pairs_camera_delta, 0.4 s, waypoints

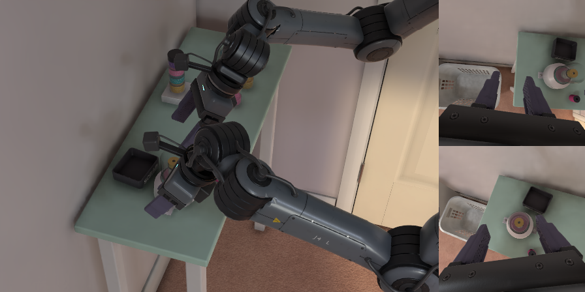R -69 -29 1294, -56 66 51, -19 -70 69, 79. L -103 94 1174, -51 45 73, 38 -64 67, 42. Base. Camera 1094, 1 -70 -71

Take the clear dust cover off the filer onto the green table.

R: position x=-1 y=+14 z=+15 | L: position x=+0 y=+12 z=+12 | base forward=+0 left=+0 turn_left=+0.0
